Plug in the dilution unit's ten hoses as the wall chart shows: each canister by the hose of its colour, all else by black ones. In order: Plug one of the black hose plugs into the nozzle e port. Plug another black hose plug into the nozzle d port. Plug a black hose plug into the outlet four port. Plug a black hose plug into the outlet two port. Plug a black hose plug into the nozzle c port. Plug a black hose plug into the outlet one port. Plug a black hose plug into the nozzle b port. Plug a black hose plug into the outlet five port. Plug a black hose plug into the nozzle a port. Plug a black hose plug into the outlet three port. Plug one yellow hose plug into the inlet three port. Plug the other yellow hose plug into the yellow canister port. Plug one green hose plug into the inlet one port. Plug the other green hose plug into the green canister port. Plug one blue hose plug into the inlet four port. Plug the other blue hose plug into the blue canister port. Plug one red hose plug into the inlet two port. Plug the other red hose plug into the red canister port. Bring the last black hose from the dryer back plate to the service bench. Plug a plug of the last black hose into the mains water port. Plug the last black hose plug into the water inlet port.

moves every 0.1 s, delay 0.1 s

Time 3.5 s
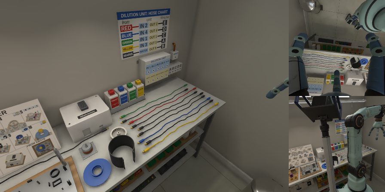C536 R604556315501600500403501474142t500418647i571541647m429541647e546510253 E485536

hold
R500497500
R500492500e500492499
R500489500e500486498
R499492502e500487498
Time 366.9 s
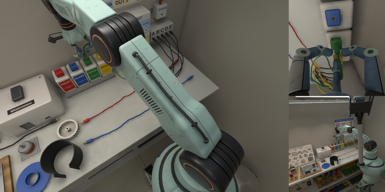C558 R423618390501600507505493600022t500481633i517509633m483509633e484553324 E468558

hold
Rt500505500i496498500m505498500
hold
Rt500505500i496498500m505497499
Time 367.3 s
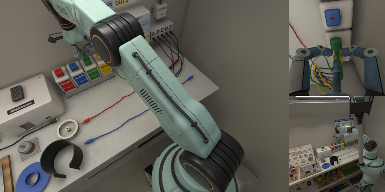C558 R423618390501600507505493600022t500482633i516509633m483510633e484553324 E468558

Rt500504500i496497500m505497499
Rt500504500i496497500m505497499
Rt500504500i496497500
Rt500504500i495498500m504498500
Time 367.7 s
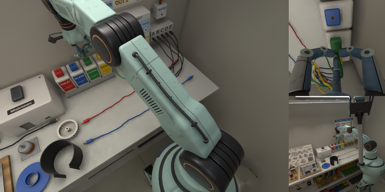C558 R423618390501600507505493600009t500488633i511506633m489506633e484553324 E468558

Rt500505500i495498500m505498500
Rt500505500i495498500m505498500
Rt500505500i498500499m501500499
R500502500t500506499
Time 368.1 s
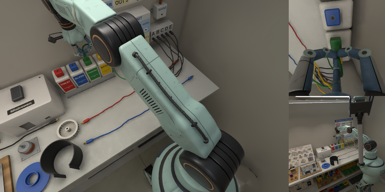C558 R423618390501600507505493600003t500493633i509505634m491505634e484553324 E468558

R500505500t500506499
R500507500t500502498i494497497m506497497
R500509500t500504496i491493493m510494493
R500511501t500506494i487491490m513492490
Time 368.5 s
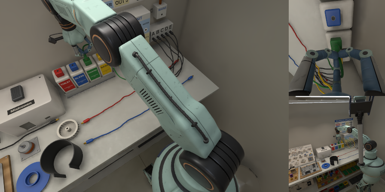C558 R423619390500600507505493600001t500496632i509507633m491506633e484553325 E468558

R500513501m513493491
R500515500
R500517500
R500518500
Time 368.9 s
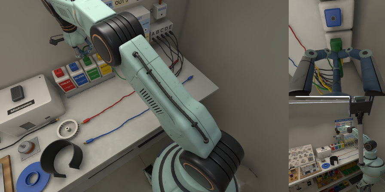C558 R423621390500600507505493600000t500496631i509506631m492504631e484552325 E468558

R499516501m512494493
R500517501
R500517501
hold
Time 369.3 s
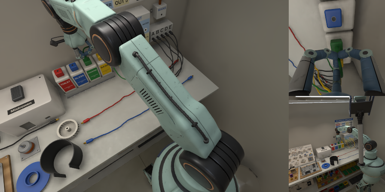C558 R422622390500600508505492600000t500495630i509506631m492504631e484552325 E468558

hold
R500508501t500505498i489493495m510495495
R500500500t500496501i497498499m502499499
R500498500t500487502i507503501m493505501
R500498500t500484502i510505501m490507501
R500496500t500486501i511506501m489508501
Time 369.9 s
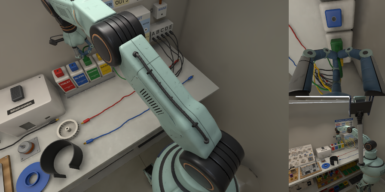C558 R423621389501600507505493600004t500491631i509506631m490504631e484552324 E468558

R500494500t500493501i507504501m491506501
R500494498i502501500m494505501
R500494495
R501488486
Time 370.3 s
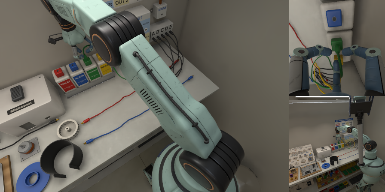C558 R423619389501600507505493600029t500478633i519511633m479512632e484551323 E468558

R502482475500499500500t500501500m501500500
R507477463499495498500m503498500
R514475455498490496500
R521476451497486495500m502498500
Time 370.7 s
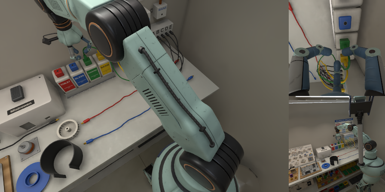C558 R424611378501600507501493600029t500479633i519511632m479513633e488540316 E468558

R527479449496483493500
R531480448495481492500
R532482449495482492500
R533482448495481492500
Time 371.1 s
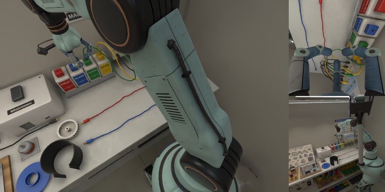C558 R435602356509600504477498597027t500479633i519511632m481511633e498522302 E468558

R533483450495481492500
R541488459495482492500
R550495472495482492500
R554505495495482492500
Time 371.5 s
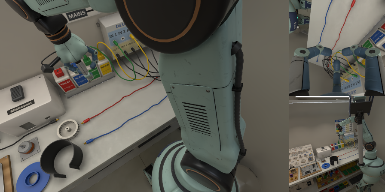C558 R455595334520598502448509585027t500479633i519511632m481511633e514509287 E468558

R556514515495481492500
R554518525495481492500
R553519528496481492500
R553520528497482492500
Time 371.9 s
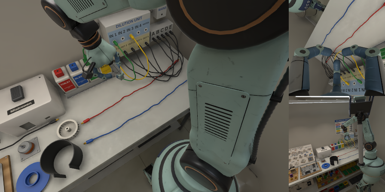C558 R476600338529596503430519569027t500479633i519511632m481511633e520507286 E468558

R552520528497482493500
R552519529496481493500
R553520529497481492500
R553520528497482492500
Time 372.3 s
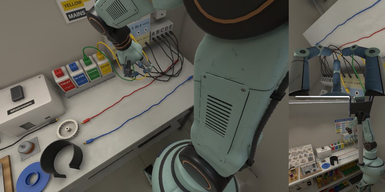C558 R499608351537593507416530545027t500479633i519511632m481511633e524507289 E468558

R553519528497481493500
R553519528497481493500
R553520528497481492500
R554521529497481492500
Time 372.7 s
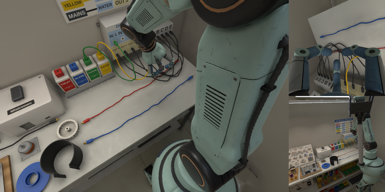C558 R523617363544589513411541519027t500479633i519511632m481511633e527508294 E468558

R554521529497481492500
R553520528497481493500
R553523528497481493500
R546532524498481492500
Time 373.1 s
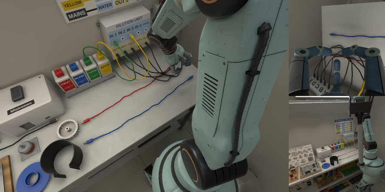C558 R547626376548585522414551491027t500479633i519511632m481511633e530511303 E468558

R538543520498481492500
R525551514497482493500
R513554508497483493500
R505546504499485495500
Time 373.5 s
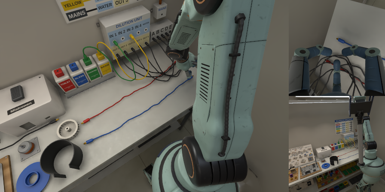C558 R563647385550581532428559463027t500479633i519511632m481511633e534523323 E468558

R503537502499489496500
R502530501499493497500
R501522501
R501512501
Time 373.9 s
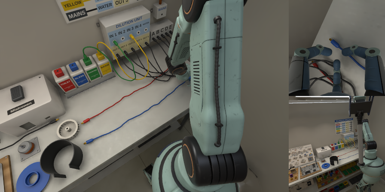C558 R564661386549579537437561452027t500479633i519511632m481511633e533530331 E468558

hold
hold
hold
R507502506500498500500
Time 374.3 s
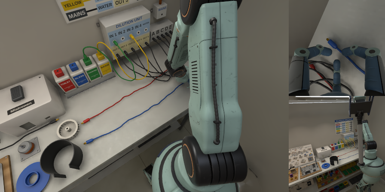C558 R565664386549579537438562452027t500479633i519511632m481511633e533533333 E468558

R513504511500496500500
R515505512500496500500
R513505511501497501500
R509506508501498500500
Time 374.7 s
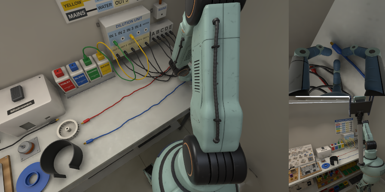C558 R570666391547579540440561449027t500479633i519511632m481511633e538535336 E468558

R506508505500498500500
R503508504
R501508502
R500507500
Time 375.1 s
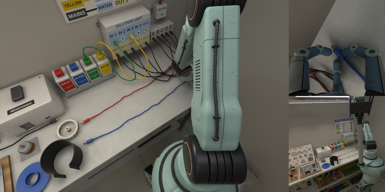C558 R572669393546579541441561448027t500479633i519511632m481511633e539537338 E468558

R500506500
hold
R501504500i500502501
hold
Ri500503502
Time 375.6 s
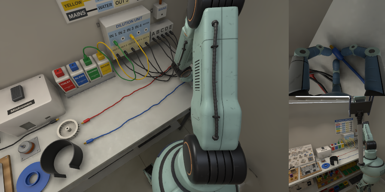C558 R572670393546579541440561448026t500479633i519509632m481509632e540539339 E468558

Rt500505500i496500501m505500501
Rm509497501
Rt500505500i495499501m505500501
Rt500499500i495499500m505499500
Rt500500499i499501499m501501499
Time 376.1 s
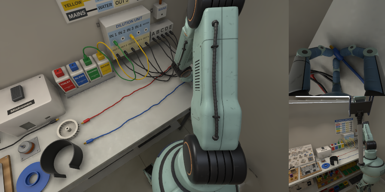C558 R572670393546579541441561448017t500483633i516507633m486507633e540539339 E468558

Rt500502498i496499497m505498497
Rt500504498i495500497
Rm505499498
Rm505499498
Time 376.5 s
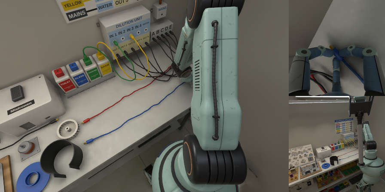C558 R572670393546579541441561448016t500483631i515506632m487505632e540539339 E468558

Ri494499497m506498497
R500502500t500503499i493499496
R500500500i492498496m507498496
R500497500m508497495
R500493500t500503499i491497495m509497494
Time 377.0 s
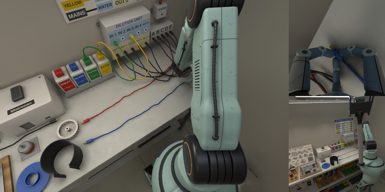C558 R572670393546579541441561448014t500485631i515506632m487505632e540539339 E468558

R500491500i490497494m510497494
R500489500m510497493
R500486500
R500483500i489496493
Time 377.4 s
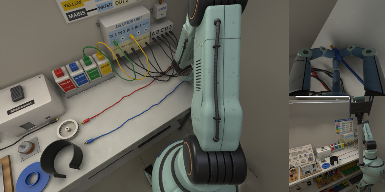C558 R572666393546579541441562448013t500487630i515506632m487505632e540536336 E468558

R500482500m511497493
R501488500
Rt500501500i489497493
R500500500
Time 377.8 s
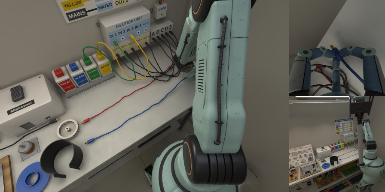C558 R572660393546579541441562448013t500487630i515506632m487505632e540531332 E468558

hold
Rt500501501
Rm511498493
hold
hold
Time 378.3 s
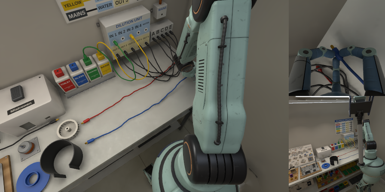C558 R572660393546579541441562448013t500487630i515506632m487505632e540531332 E468558

Ri488497492m512498492
hold
R500498501
R499486503501498503500
R497471506502496506500
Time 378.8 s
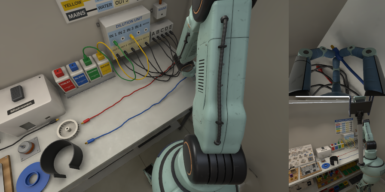C558 R572659393545579541441561448013t500487631i515507632m487505632e540531332 E468558

R494459511503493508500
R491453518505491509500
R489450523506488510500t500500501
R488452523507487509500m512499492
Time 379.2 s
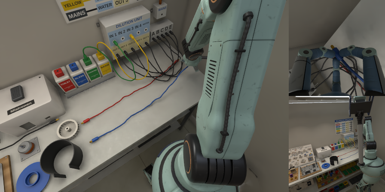C558 R568637401527581552440557443013t500487631i515507632m488505632e542517316 E468558

R483453523508485508500
R477454522507483508500
R470457519507481507500
R465462516507480507500
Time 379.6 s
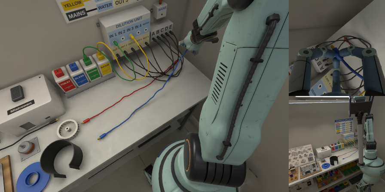C558 R559620409507577563447557437013t500486631i515507632m488505632e543513308 E468558

R460465514507479507500
R457470512507479506500
R455476509507478506500
R453482507506477506500
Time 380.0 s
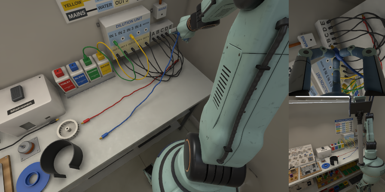C558 R540605415479569569464560429013t500486631i515507632m488506632e542510303 E468558

R453492503504478507500m512498492
R450502498503477508500
R451511497502477508500t500500501
R454519498501478508500
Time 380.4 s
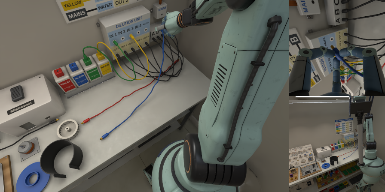C558 R518602415450562561483562423013t500486631i515507632m488506632e541512306 E468558

R459523504502481509500
R466525510502483508500
R475524513502486507500i487497491
R483521513502490506500
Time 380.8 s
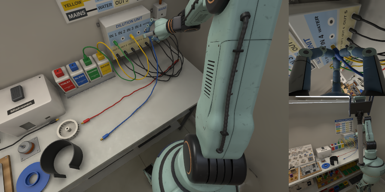C558 R501611417429554545498563422013t500486632i515507632m488506632e541520320 E468558

R489516512
R493512510501499501500
R496507506
hold
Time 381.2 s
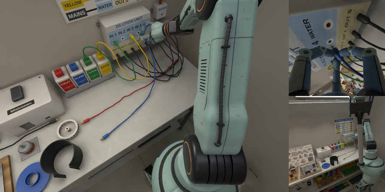C558 R496617422424550542501565424014t500486632i515507632m488506632e540529330 E468558

hold
hold
Ri487498491
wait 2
R499500503499501500500
R498499507498502500500
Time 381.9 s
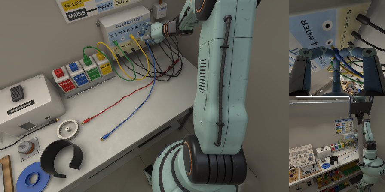C558 R496617422424550542500564424014t500486632i515507632m488506632e540529330 E468558

R497499507
R497500506500501500500
R497500505503502501500
R498499504504503502500
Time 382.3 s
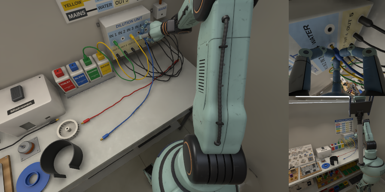C558 R495617425425551543499563423014t500486632i515507632m488506632e539530331 E468558

R500500502503503502500
Rt500504496i491496494m510495493
hold
hold
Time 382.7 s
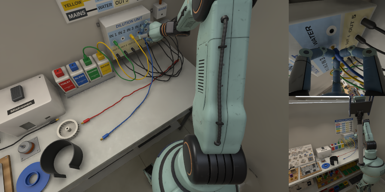C558 R494617426425547547495567426013t500486632i514507631m488506632e539530331 E468558

Rt500501499i490496494
Rt500501500i490497495
hold
Rm510497494
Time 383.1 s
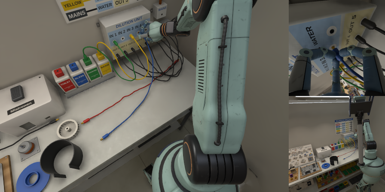C558 R495617426425547547495567426012t500488629i515506631m487505632e539530331 E468558

hold
R499500501t500503499i488496493m512496492
R499499502502502501500t500504497i486494490m514494489
R498499504504504503500m515494489
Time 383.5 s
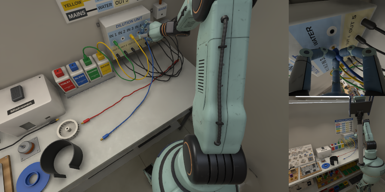C558 R494617426425547547495567426011t500489629i515506632m487505632e539530331 E468558

R498499505503503502500t500504497
R498500505i485494490
R497500505
Rt500503499
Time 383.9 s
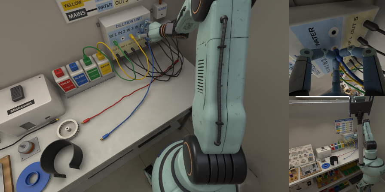C558 R494616427426543552491569428011t500490628i515506631m487505632e538530332 E468558

R497500504
hold
hold
R497501504t500501500i490495494m511495493
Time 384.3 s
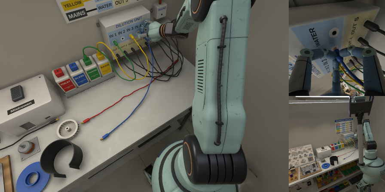C558 R494616428426543552491569428011t500490628i515507631m487505632e538530332 E468558

Ri497498498m504498498
Rt500499500i501500500m499501500
Rt500496500i503502500m497502500
hold
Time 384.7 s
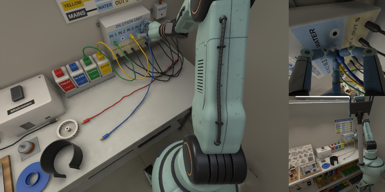C558 R494616428426543552490569428012t500490628i516507632m486506632e538530332 E468558

Rt500496501i501502500m497502500
Rt500496502
Rt500497502i499500500
R500500499501501501500t500497502
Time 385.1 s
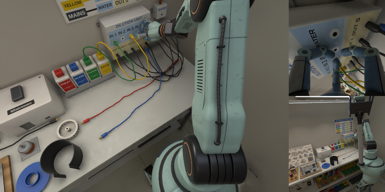C558 R493616428426543552490569429018t500486628i517509632m483508632e538531332 E468558

R501501496503505506500t500497502
R502502493505510510500
R504502492506512512500t500499501m500501500
R504502492506512512500t500498502i500501501
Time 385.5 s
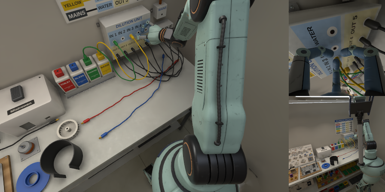C558 R494616426428532561476571434020t500483630i516508631m483508632e538530331 E468558

R503503492506512512500m500502500
R503503492506513513500
R504502492506513513500t500499501
R503502493506511511500
